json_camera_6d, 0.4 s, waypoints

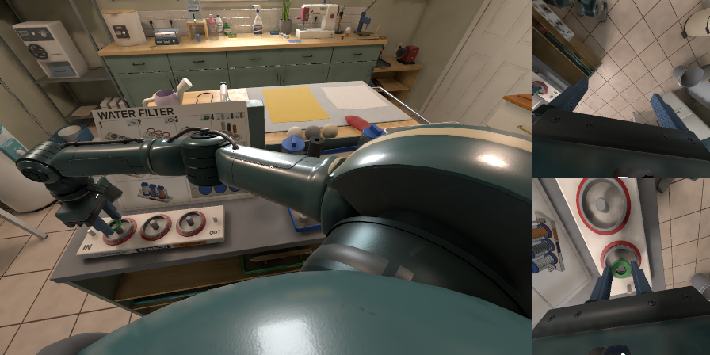R -401 118 514, 0 70 71, 9 71 -70, 33. L -509 254 26, 0 70 72, -71 51 -49, 110. Base. Head -45 46. Camera 1403, 0 -70 -72
{"right": {"position": [-0.401, 0.118, 0.514], "rotation": [0.996, -0.059, 0.063, 0.087, 0.711, -0.698], "gripper": 0.033}, "left": {"position": [-0.509, 0.254, 0.026], "rotation": [0.707, 0.507, -0.493, -0.707, 0.507, -0.493], "gripper": 0.110}, "base": [0.000, 0.000, 0.000], "head": [-0.784, 0.798]}

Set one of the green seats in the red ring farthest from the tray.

{"right": {"position": [-0.400, 0.128, 0.525], "rotation": [0.997, -0.054, 0.059, 0.080, 0.712, -0.697], "gripper": 0.028}, "left": {"position": [-0.509, 0.254, 0.027], "rotation": [0.707, 0.507, -0.493, -0.707, 0.507, -0.493], "gripper": 0.110}, "base": [0.000, 0.000, 0.000], "head": [-0.782, 0.798]}
